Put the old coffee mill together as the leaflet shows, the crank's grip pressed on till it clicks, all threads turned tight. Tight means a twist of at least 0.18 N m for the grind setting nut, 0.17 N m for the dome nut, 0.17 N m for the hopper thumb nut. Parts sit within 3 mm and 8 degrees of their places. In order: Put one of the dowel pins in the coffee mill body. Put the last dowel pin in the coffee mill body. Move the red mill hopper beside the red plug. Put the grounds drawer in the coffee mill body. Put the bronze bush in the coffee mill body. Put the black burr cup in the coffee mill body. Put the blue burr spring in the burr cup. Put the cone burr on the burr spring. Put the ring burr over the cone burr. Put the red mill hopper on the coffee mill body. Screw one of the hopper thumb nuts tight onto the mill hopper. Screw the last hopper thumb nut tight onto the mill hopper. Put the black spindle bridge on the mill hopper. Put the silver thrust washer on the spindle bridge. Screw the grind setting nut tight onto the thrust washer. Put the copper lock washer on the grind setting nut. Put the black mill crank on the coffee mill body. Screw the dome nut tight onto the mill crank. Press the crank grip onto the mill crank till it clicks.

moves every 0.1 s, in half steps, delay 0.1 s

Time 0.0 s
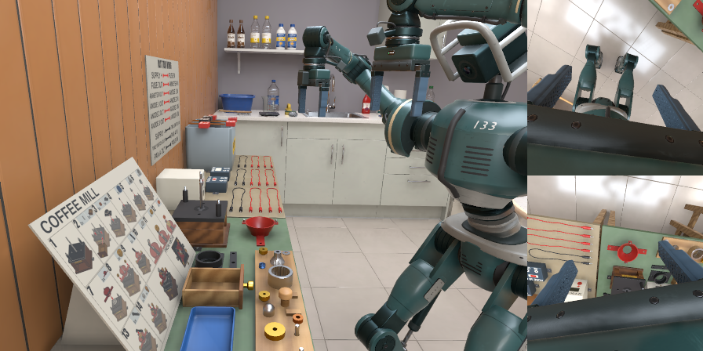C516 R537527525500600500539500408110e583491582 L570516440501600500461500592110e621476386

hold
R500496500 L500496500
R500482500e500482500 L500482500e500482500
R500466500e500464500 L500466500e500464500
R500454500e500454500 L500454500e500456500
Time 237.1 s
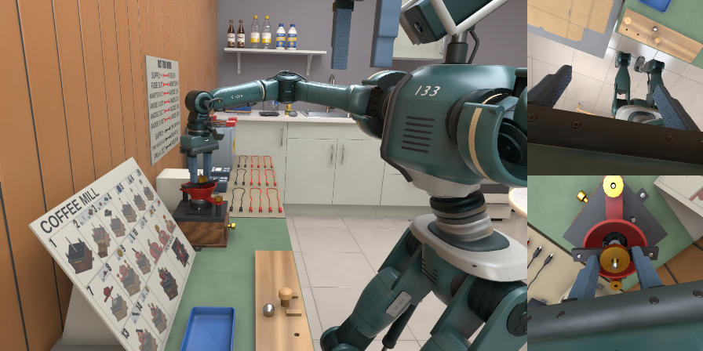C516 R458573497500600501451501413045e519508539 L529496363500600500484500599110e581474320

R500500500500500500460
R500500500500502500460
R500500500500502500460
hold
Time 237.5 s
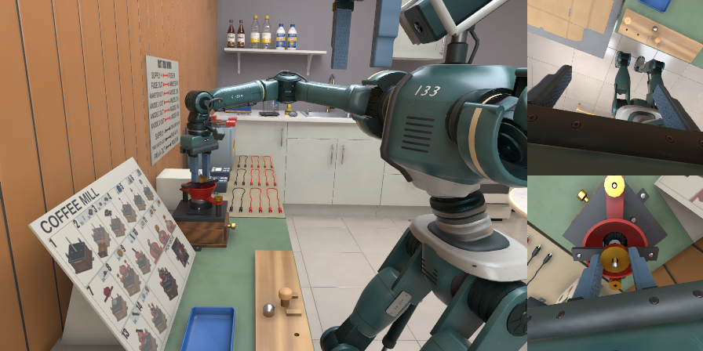C516 R458573497500600501450501413034e519508539 L529496363500600500484500599110e581474320

hold
hold
R500500500500544500500
R500500500500588500500e499494498
R500500500500606500500
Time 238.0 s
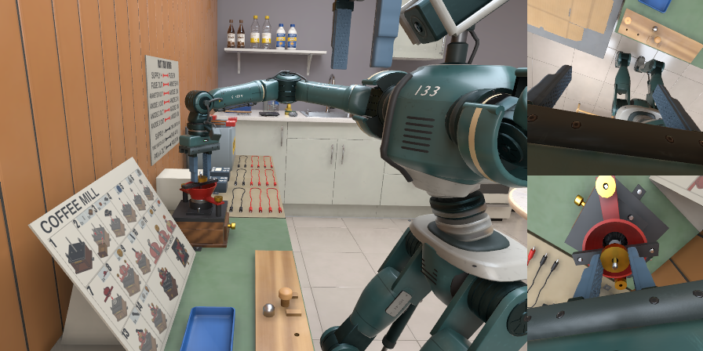C516 R458573497500600501425501434035e519507539 L529496363500600500484500599110e581474320

R500500500500606500500
R500500500500606500500e498490496
R500500500500608500500
R499500498500606500500
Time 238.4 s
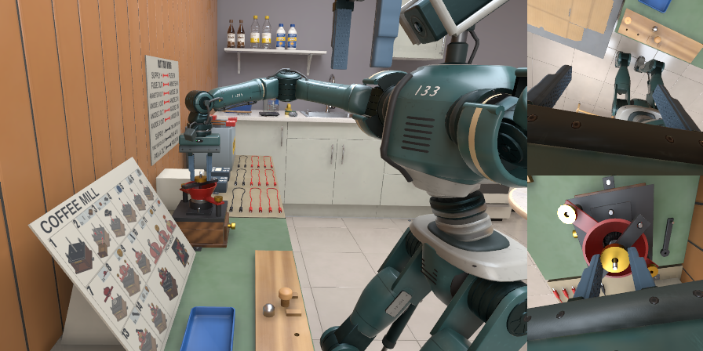C516 R458573497500600501400500508035e519506539 L529497363500600500484500599110e581475320

R499500498500606500500
R499500498500606500500
R499500498500606500500
R500500500500606500500e498490496
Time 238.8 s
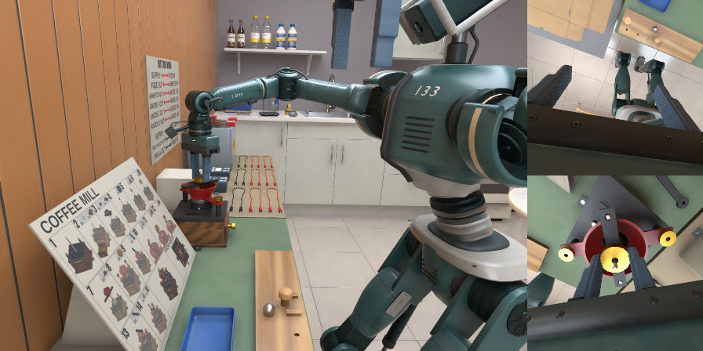C516 R458573497500600501437499578035e519505539 L529496363500600500484500599110e581475320

R498500501500606500500
R498500501500608500500
R498500501500606500500
R498500501500606500500
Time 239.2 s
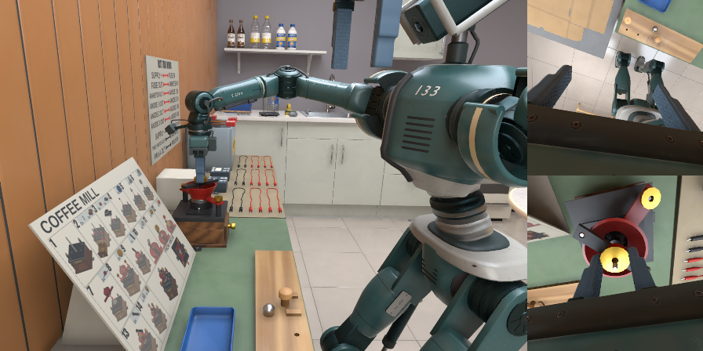C516 R458573497500600501511499599035e519504538 L529496363500600500484500599110e581474320

R498500501500608500500
R498500501500608500500e501490497
R498500501500606500500
R498500501500606500500
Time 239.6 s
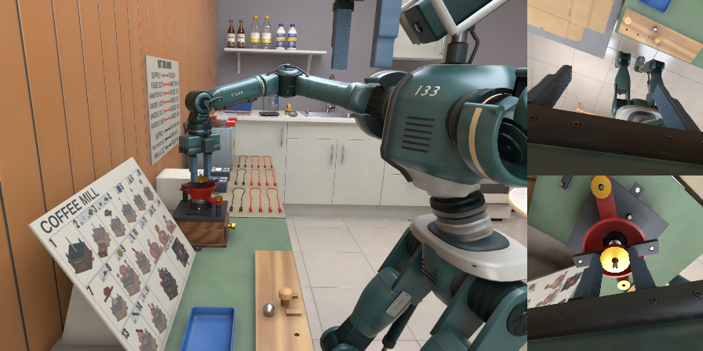C516 R458574496500600501585499552035e519502538 L529497363500600500484500599110e581475320

R498500501500606500500
R498500501500606500500e500488496
R500500500500608500500
R500500500500606500500
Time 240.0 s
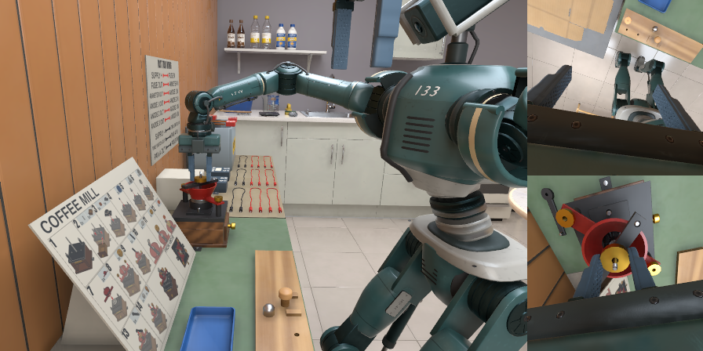C516 R458574496500600501599500484035e519500537 L529497363500600500484500599110e581475320

R500500500500598500510
R500500500500562500500
hold
hold
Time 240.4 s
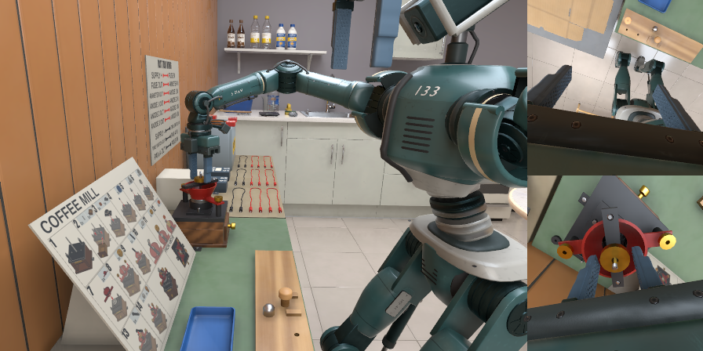C516 R458574496500600501581500441045e519500536 L529496363500600500484500599110e581475320

R501500502500492500500
R501500502500456500500
R500500500500416500500
R500500500500398500500
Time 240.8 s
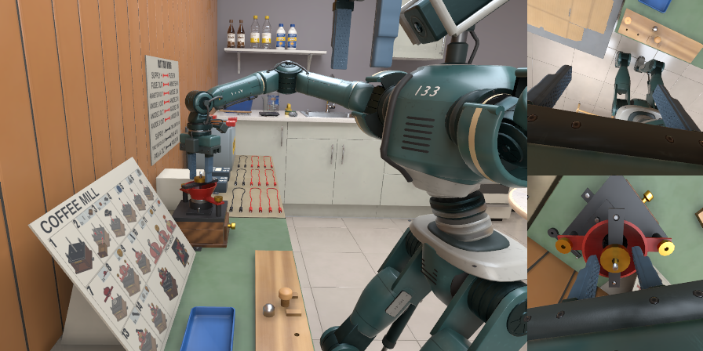C516 R458573497500600501595500470045e519501537 L529496363500600500484500599110e581475320

R500502500502394499500e500502500
R500500500500392500500
R499500498500394500500
R500500500500394500500
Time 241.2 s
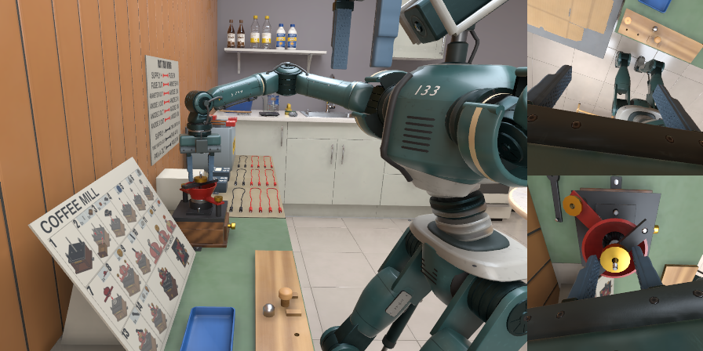C516 R458574496500600501582499557045e519502537 L529497363500600500484500599110e581474320

R500500500500392500500
R500500500500394500500
R500500500500394500500e501504502
R500500500500394500500
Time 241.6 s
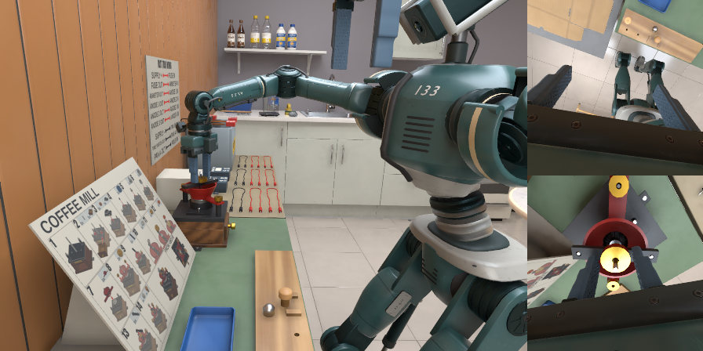C516 R458574497500600501516499599045e519504538 L529497363500600500484500599110e581474320

R500500500500392500500
R500502500500394500500
R500500500500394500500e500500500
R500500500500394500500
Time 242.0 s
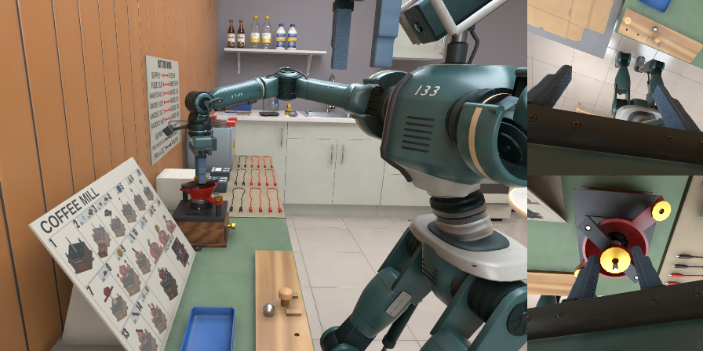C516 R458574496500600501440499580045e519505538 L529497363500600500484500599110e581474320

R500500500500392500500
R500500500500394500500
R500500500500394500500
R500500500499394498500e500502500
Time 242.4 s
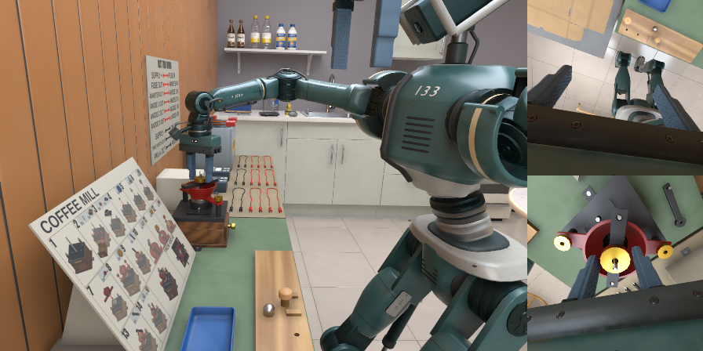C516 R458574496500600501402499522045e519507539 L529496363500600500484500599110e581475320

R500500500499394498500
R500500500500394500500
R500500500500396500500
R500500500500394500500
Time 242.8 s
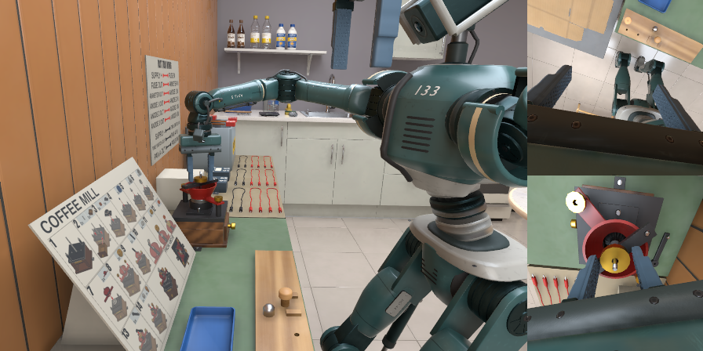C516 R458574496500600501422501437045e519508539 L529497363500600500484500599110e581474320

R500500500500400500500e499496498
R500500500500438500500
hold
hold
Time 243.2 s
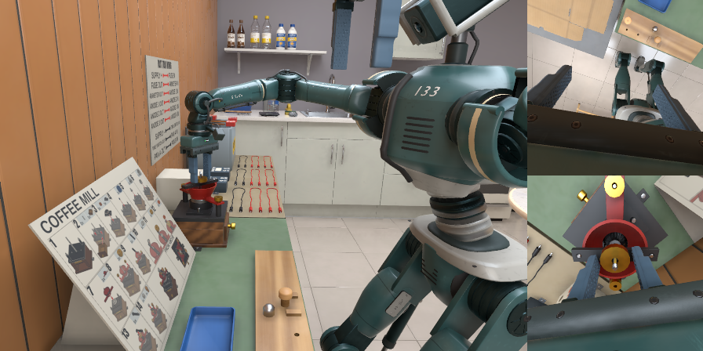C516 R458574496500600501451501413045e519507539 L529497363500600500484500599110e581475320

R500500500500500500460
R500500500500500500460
R500500500500500500460
hold
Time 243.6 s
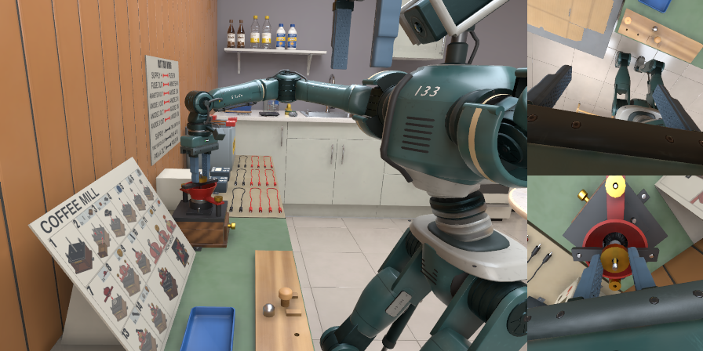C516 R458574496500600501451501413035e519507539 L529496363500600500484500599110e581475320

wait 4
R500500500500544500500
R500500500500590500500
R500500500500606500500
R500500500500606500500
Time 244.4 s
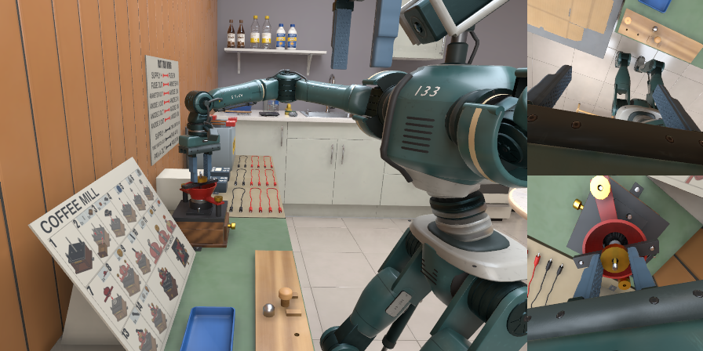C516 R458574496500600501414501450035e519507539 L529497363500600500484500599110e581475320

R500500500500606500500
R500500500500608500500
R500500500500606500500e498488496
R500500500500608500500
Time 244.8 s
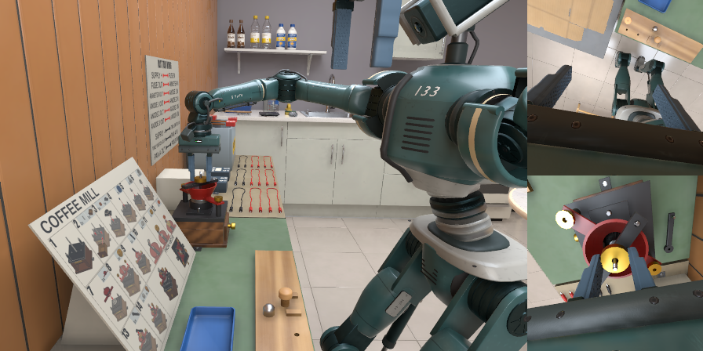C516 R458574496500600501402500517035e519506539 L529496363500600500484500599110e581474320

R500500500500606500500
R500500500500606500500
R500500500500606500500
R500500500500608500500
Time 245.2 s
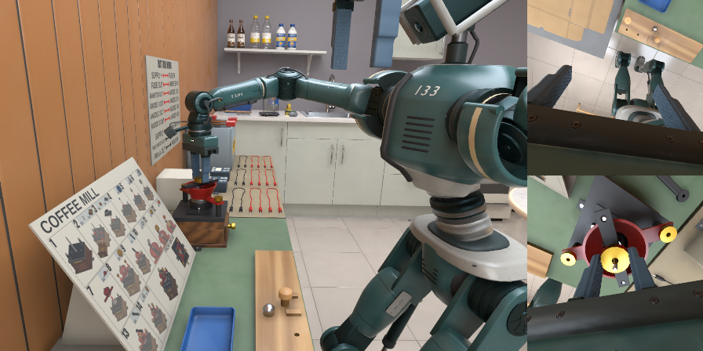C516 R458574496500600501453499588035e519505539 L529497363500600500484500599110e581474320

R500500500500608500500
R500500500500606500500e501488497
R500500500500606500500
R500500500500608500500
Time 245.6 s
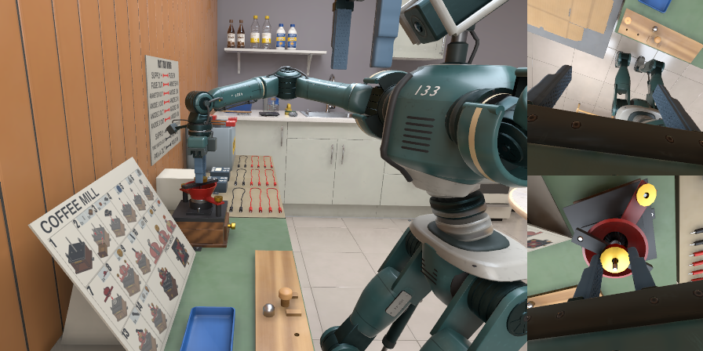C516 R458574497500600501522499598035e519503538 L529497363500600500484500599110e581475320

R500500500500606500500
R500500500500606500500
R500500500500606500500
R500500500500606500500e498490494
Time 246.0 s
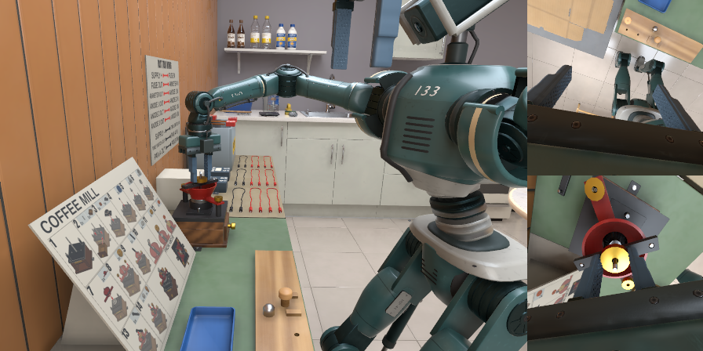C516 R458574497500600501585500552035e519503538 L529497363500600500484500599110e581474320

R500500500500606500500
R500500500500606500500
R500500500500606500500
R500500500500600500510e500488496
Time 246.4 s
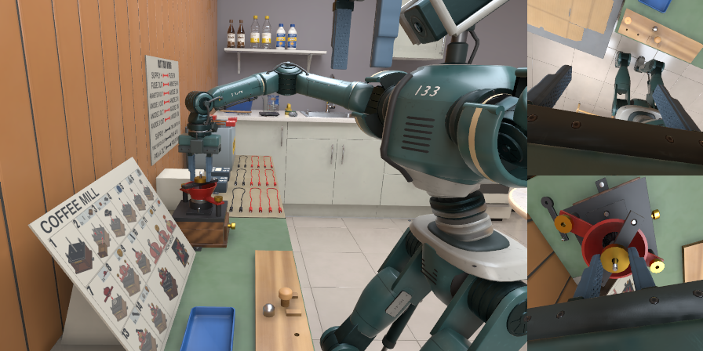C516 R458574497500600501597500475035e519501537 L529497363500600500484500599110e581474320

R500500500500562500500
R500500500500522500500
hold
R500500500500492500500
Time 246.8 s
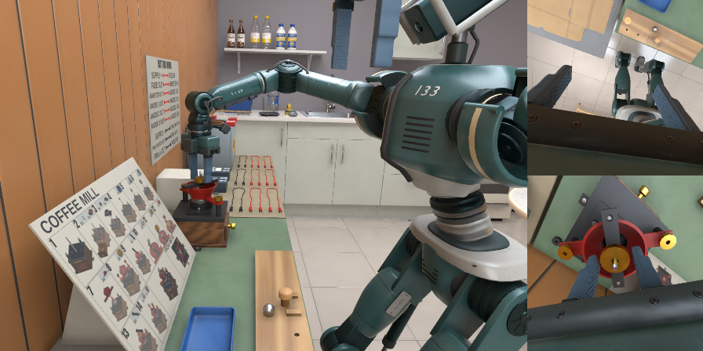C516 R458574497500600501580501440045e519500536 L529497363500600500484500599110e581474320

R500500500500454500500
R500500500500416500500
R500500500500398500500
R501502502502394499500
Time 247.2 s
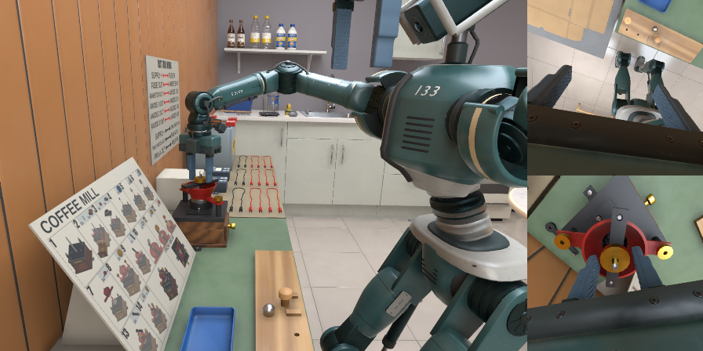C516 R458574496500600501598500479045e519501537 L529497363500600500484500599110e581474320

R500500500500394500500
R500500500500394500500e501502502
R500500500500394500500
R499500498500392500500
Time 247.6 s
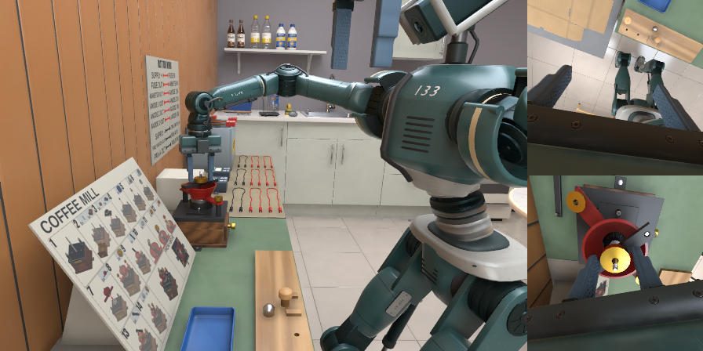C516 R458574497500600501577499564045e519502538 L529496363500600500484500599110e581474320

R500500500500394500500
R500500500500394500500
R500502500500396500500e500502500
R500500500500394500500
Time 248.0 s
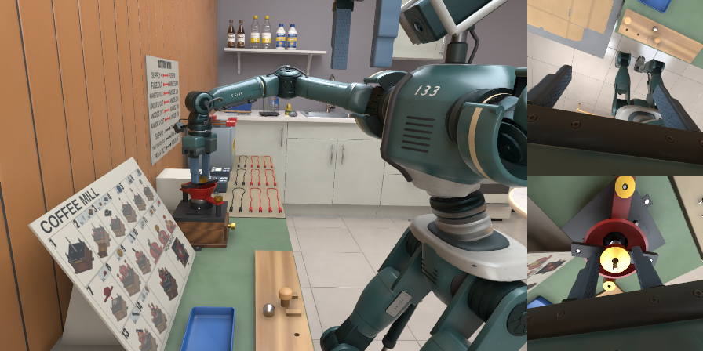C516 R458574497500600501507499600045e519504538 L529497363500600500484500599110e581475320

R500498500500394500500
R500500500500394500500
R500500500500394500500
R500500500500394500500
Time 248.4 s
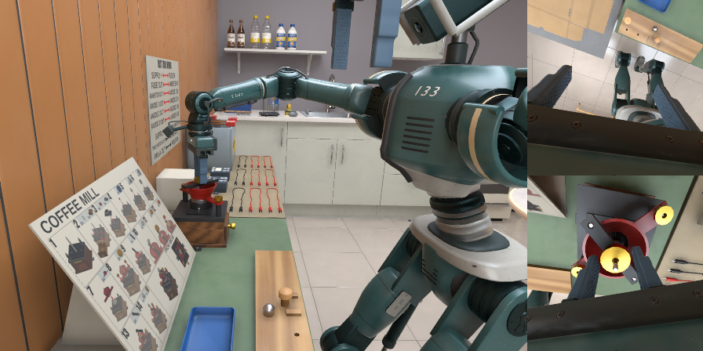C516 R458574496500600501433499574045e519506539 L529496363500600500484500599110e581475320

R500502500500394500500e500500500
R500500500500394500500
R500498500500394500500
R500500500500394500500
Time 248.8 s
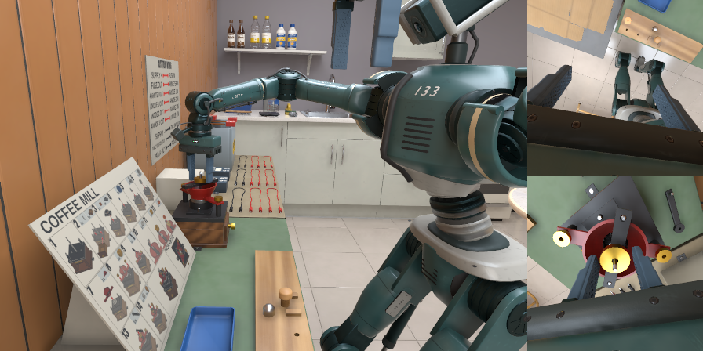C516 R458574496500600501401500513045e519506539 L529496363500600500484500599110e581474320

R500500500500394500500
R500502500500394500500
R500502500499394498500e499500498
R500500500500402500500
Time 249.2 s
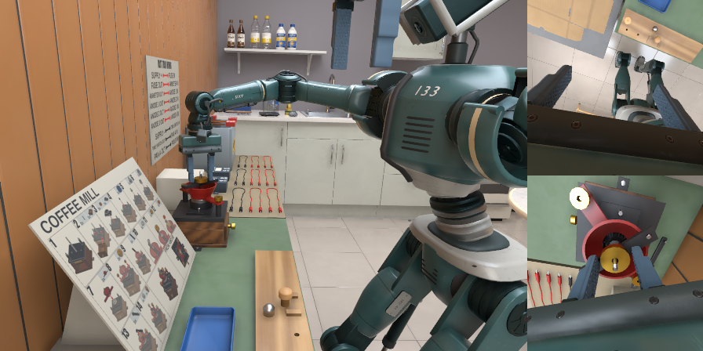C516 R458574497500600501429501430045e519508539 L529497363500600500484500599110e581475320

R500498500500438500500
R500500500
hold
R500500500500500500460
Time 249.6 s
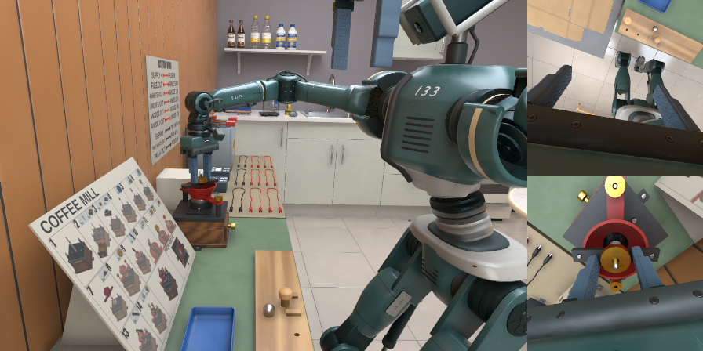C516 R458574496501600501450501413045e519508539 L529497363500600500484500599110e581475320

R500500500500500500460
R500500500500500500460
hold
hold
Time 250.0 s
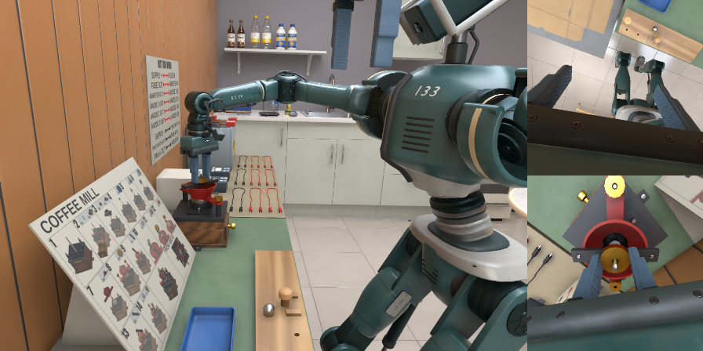C516 R458574496501600501450501413035e519508539 L529497363500600500484500599110e581475320

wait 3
R500500500500546500500
R500500500500590500500
R500500500500604500500
R500500500500606500500e499492498
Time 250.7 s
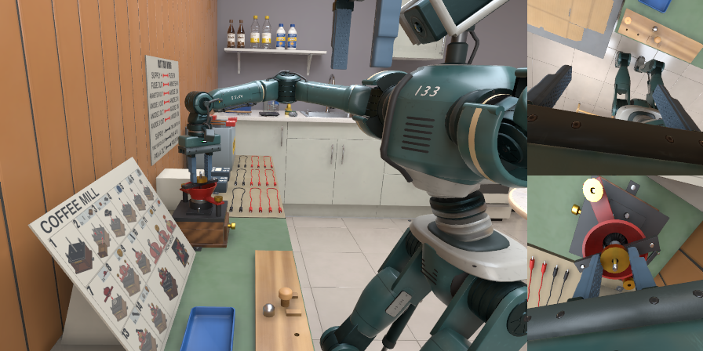C516 R458574496500600500409500459035e519508539 L529497363500600500484500599110e581475320

R500500500500606500500
R500500500500606500500
R500500500500606500500
R500500500500608500500
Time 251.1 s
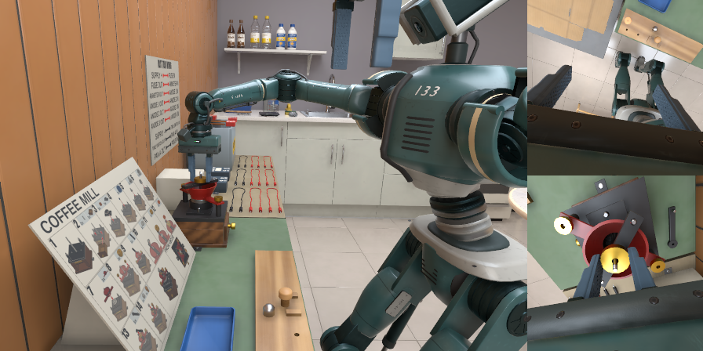C516 R458574496500600500407500537035e519507539 L529497363500600500484500599110e581474320

R500500500500606500500e498490496
R500500500500606500500
R500500500500608500500
R500500500500606500500
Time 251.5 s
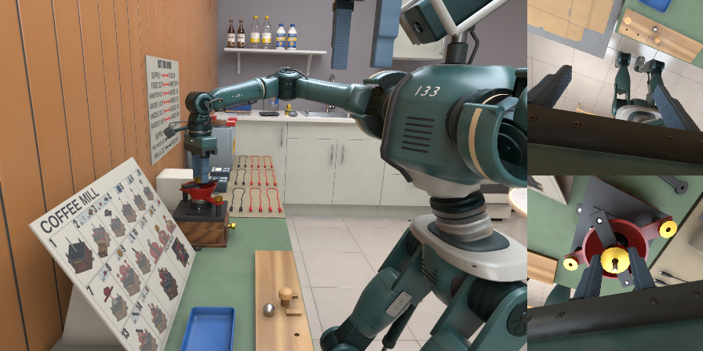C516 R458574496500600501454499589035e519505539 L529497363500600500484500599110e581475320

R500500500500608500500
R500500500500608500500e498490496
R500500500500606500500
R500500500500606500500
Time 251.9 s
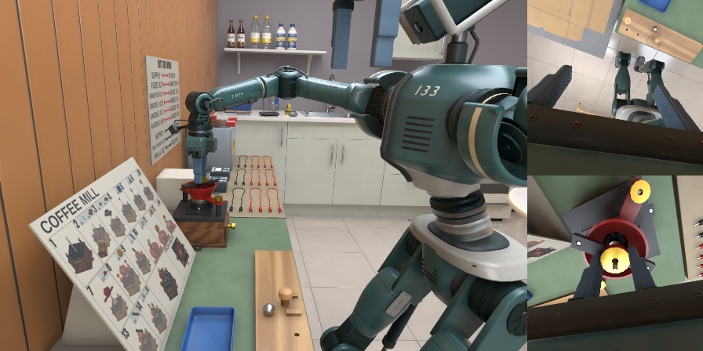C516 R458574497500600501541499591035e519504538 L529496363500600500484500599110e581474320

R500500500500606500500
R500500500500606500500
R500500500500608500500e500488496
R500500500500458500500
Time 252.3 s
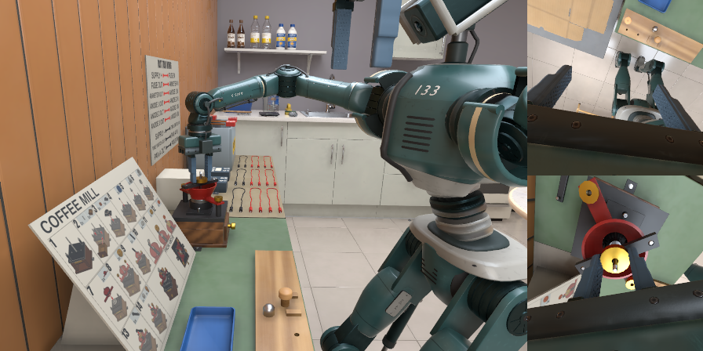C516 R458574497500600501590500545035e519502538 L529497363500600500484500599110e581474320

R500500500500416500500
hold
hold
hold
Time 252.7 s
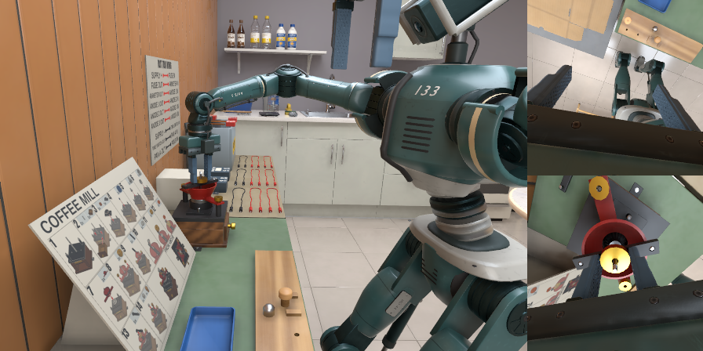C516 R458574497500600501568499573037e519503538 L529496363500600500484500599110e581474320

R500500500500512500500
R500500500500528500500
R500500500500536500500
R500500500500536500500
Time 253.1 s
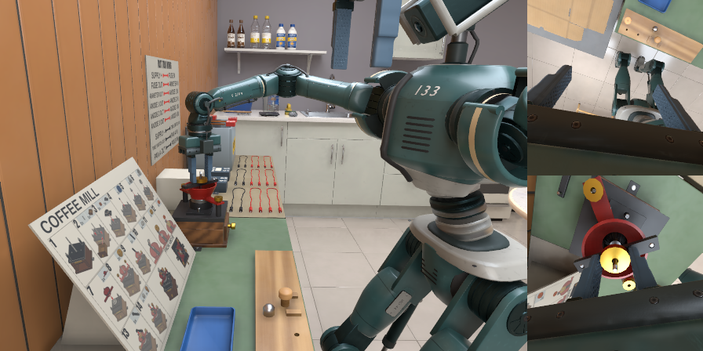C516 R458574497500600501579499561037e519503538 L529497363500600500484500599110e581474320

R500500500500526500500
R500500500500516500500
R500500500500512500500
R500500500500512500500
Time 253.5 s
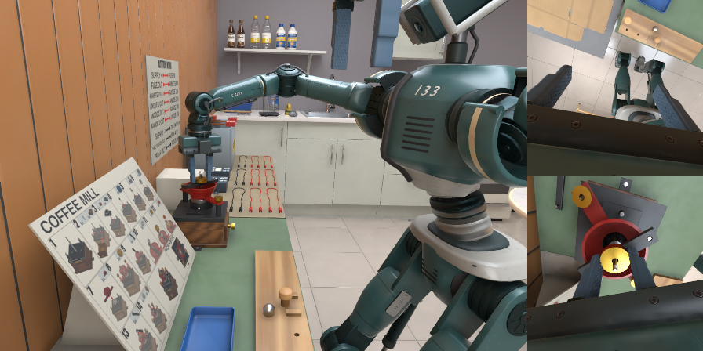C516 R458574497500600502588499548035e519503538 L529497363500600500484500599110e581474320

R500500500500512500500
R500500500500498500500
hold
hold
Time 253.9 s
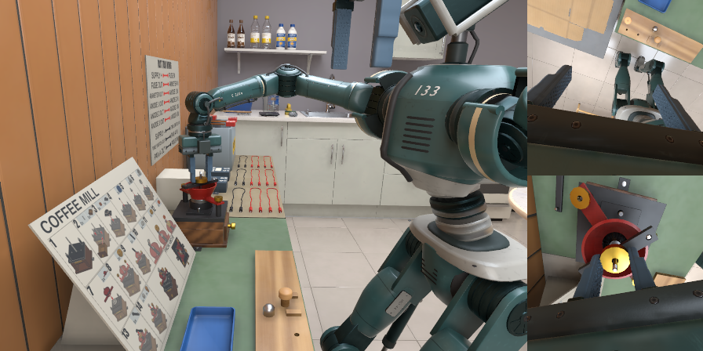C516 R458574497500600502588499547035e519503538 L529497363500600500484500599110e581474320

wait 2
R500500500500514500500
R500500500500530500500
R500500500500540500500
R500500500500542500500
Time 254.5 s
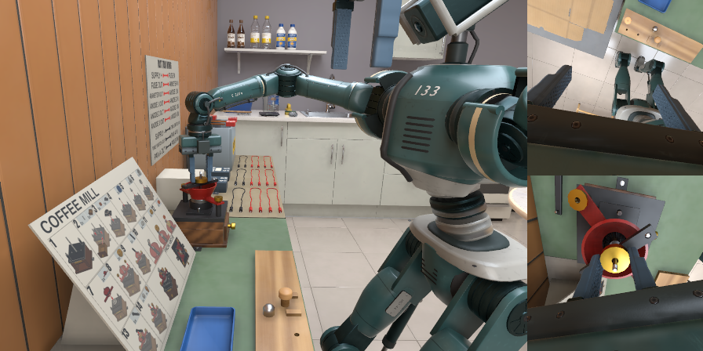C516 R458574497500600502593500536036e519503538 L529497363500600500484500599110e581474320

R500500500500540500500
R500500500500538500500
R500500500500524500500
hold
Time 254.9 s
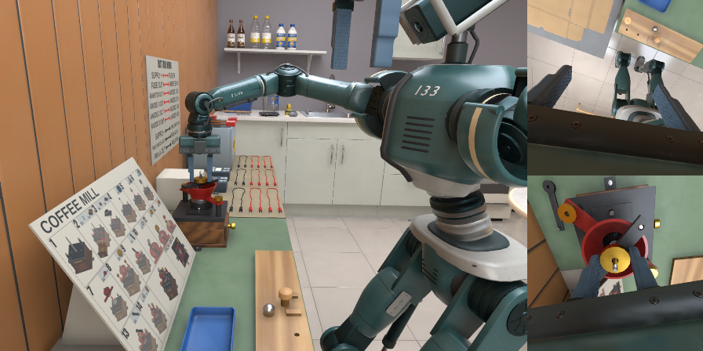C516 R458574497500600502600500510038e519502537 L529497363500600500484500599110e581474320

hold
R500500500500502500510
hold
hold
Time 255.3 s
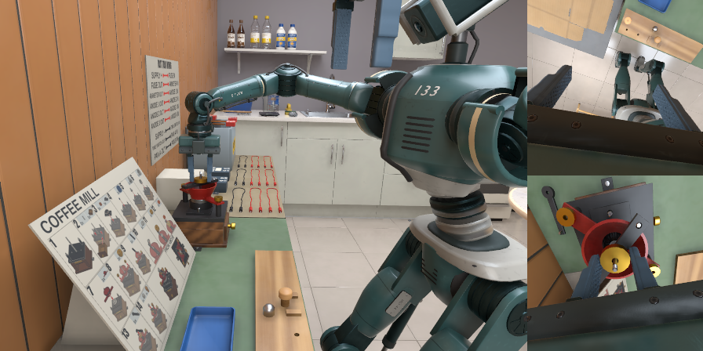C516 R458574497500600502600500508047e519502537 L529497363500600500484500599110e581474320

hold
R500500500500494500500
R500500500500460500500
R500500500500426500500
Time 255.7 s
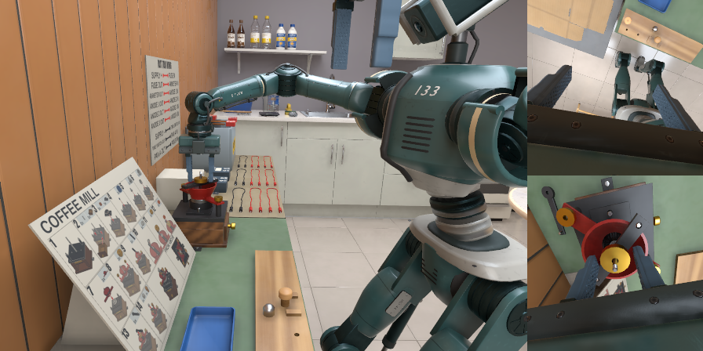C516 R458574497500600502599500513047e519503537 L529497363500600500484500599110e581474320

R500500500500410500500
R500500500500406500500e500500500
R500502500500408500500
R500500500500408500500
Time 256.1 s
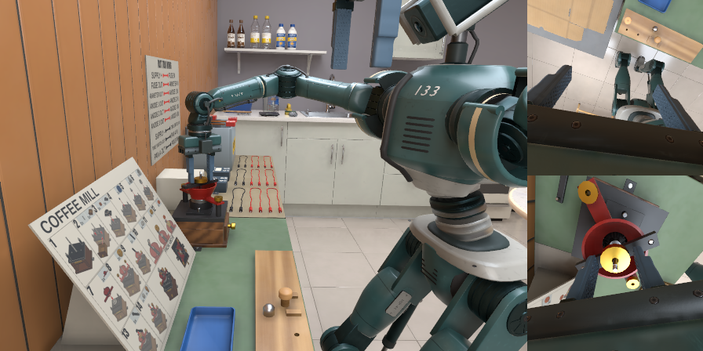C516 R458574497500600501569499572047e519503538 L529497363500600500484500599110e581475320

R501500502502408499500
R500500500502408499500
R500500500499408498500
R500496500499414498500
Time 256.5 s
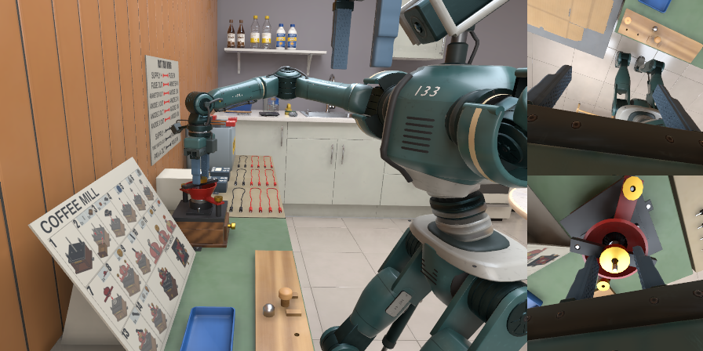C516 R458574496500600502506498600047e519505538 L529496363500600500484500599110e581475320

R500480500500446500500
R500462500e504478500
R500448500
R500442500
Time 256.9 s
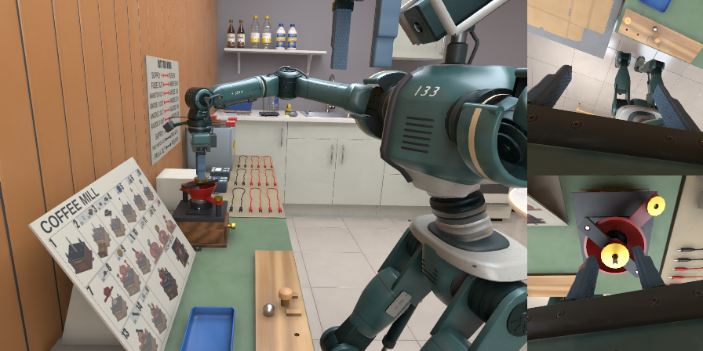C516 R458568497500600502474498597047e520502538 L529496363500600500484500599110e581474320

R500450500
R500468500
R500486500
hold
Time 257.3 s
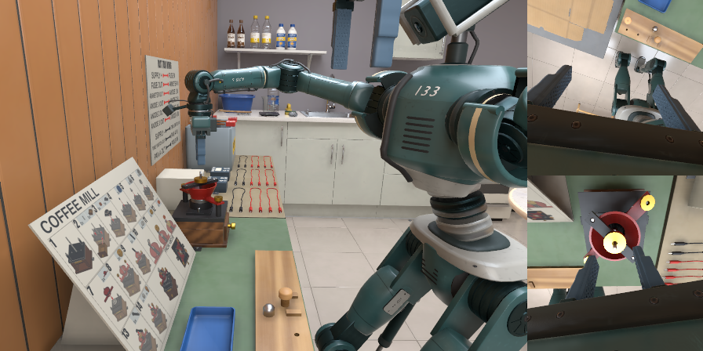C516 R458559497500600502474498597047e521499538 L529497363500600500484500599110e581475320

hold
hold
B500499505
B502496518
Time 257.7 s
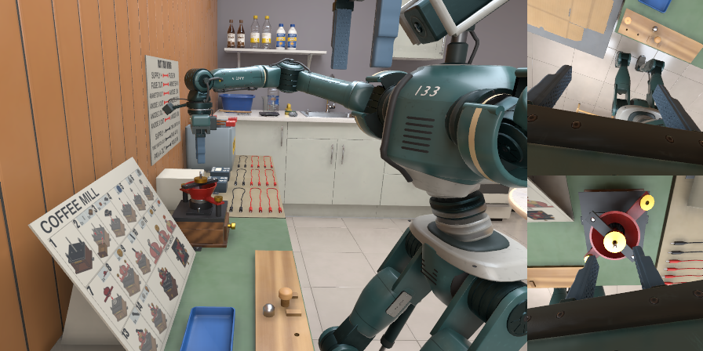C516 R457559495500600502473498596047e520499538 L530497363500600500483500599110e582475320

B504492535
B506488550
B507486559
B508486561
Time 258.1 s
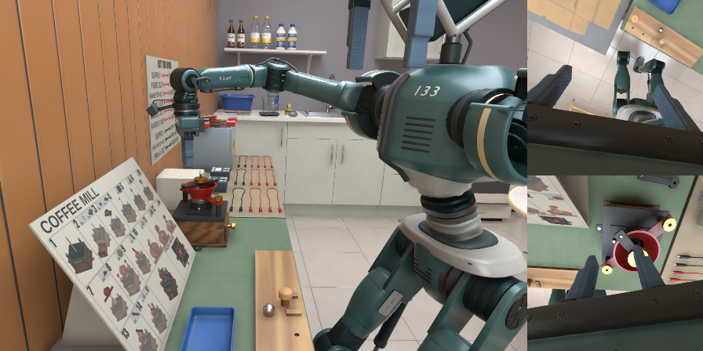C516 R447559476500600502459498591047e504499529 L539496357500600500468500595110e596475322

B507488555
B506490544
B503494527
hold
